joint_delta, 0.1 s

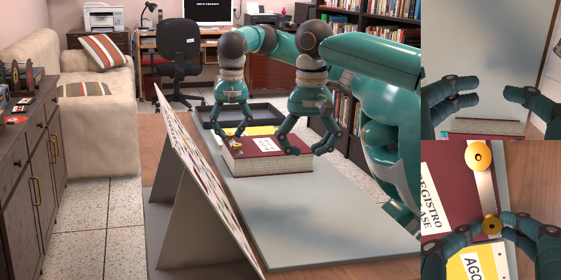R joints 133 48 -85 78 109 -93 71, 568 -72 95, 0 -1 -100, 98 -22 0, 23, tips 0 -20 144, 12 19 145, -12 21 145. L joints 129 78 -76 97 -70 103 45, 509 248 147, -1 0 -100, 100 -9 -1, 27, tips 0 23 129, 12 -21 130, -12 -21 130. Torso joints 359. Base. Camera 932 1011 488, -26 -90 -34, -96 27 0

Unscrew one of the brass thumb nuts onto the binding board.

R516501473499517516769499t500501500i500499500m500500500 L500500500499500500500501t500500500i500499500m500499500
